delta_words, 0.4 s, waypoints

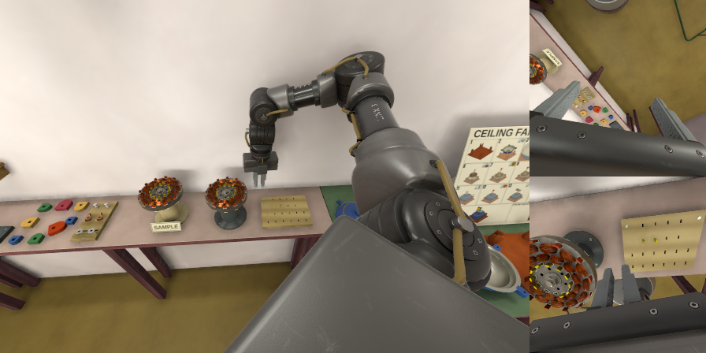R -20 519 522, -6 100 -2, 98 6 18, 14. L -554 191 109, 0 100 0, -69 0 -72, 110. Base. Head -46 43. Camera 689, 0 68 73, 100 0 0

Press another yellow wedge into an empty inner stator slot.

R right 53 down 84 away 12 tipaway 1 cw 6 tipright 3 L right 0 B500500500
